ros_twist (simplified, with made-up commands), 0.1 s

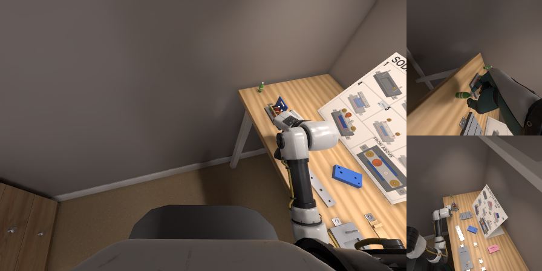R 451 -305 58, 26 -37 -89, 87 49 5, 9, tips 15 30 124, 15 63 125, 6 44 74, -10 40 66, -21 39 59. Base. Camera 63 -4 615, 55 1 -84, 1 -100 0

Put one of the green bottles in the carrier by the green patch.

twist: {linear: {x: 0.007, y: 0.009, z: 0.005}, angular: {x: 0.00, y: 0.00, z: 0.00}}
gripper: {position: 0.008}
thumb: {thumb_x: 0.000, thumb_y: 0.000, thumb_z: 0.000}
index: {index_x: 0.000, index_y: 0.000, index_z: 0.000}
middle: {middle_x: 0.000, middle_y: 0.000, middle_z: 0.000}
ring: {ring_x: 0.000, ring_y: 0.000, ring_z: 0.000}
little: {little_x: 0.000, little_y: 0.000, little_z: 0.000}
cmd_vel: {linear: {x: 0.000, y: 0.000}, angular: {z: 0.00}}
